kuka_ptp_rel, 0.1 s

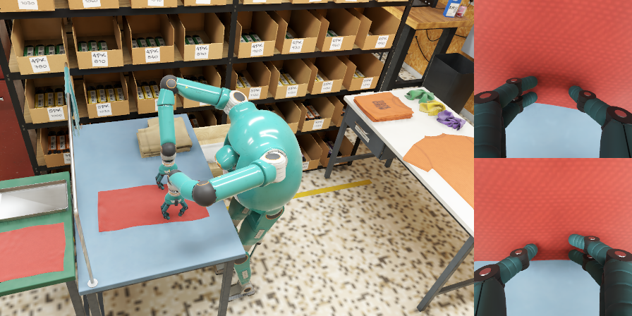R joints 114 44 -126 113 91 -41 87, 396 -131 819, 2 0 -100, 100 -4 2, 40, tips 0 -29 145, 12 28 147, -12 28 147. L joints 99 41 -103 106 84 -61 84, 410 67 818, 4 1 -100, -100 4 -4, 40, tips 0 29 145, 12 -28 146, -12 -28 146. Torso joints 473. Base. Camera 689 1308 2279, -31 -69 -65, -94 33 10

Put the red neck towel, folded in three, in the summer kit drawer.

R: PTP_REL {A1 -0.17, A2 -0.11, A3 -0.01, A4 -0.16, A5 -0.11, A6 0.06, A7 0.03}
R: GRIP(39.8)
L: PTP_REL {A1 -0.12, A2 -0.10, A3 -0.04, A4 -0.15, A5 -0.09, A6 0.06, A7 -0.02}
L: GRIP(40.2)
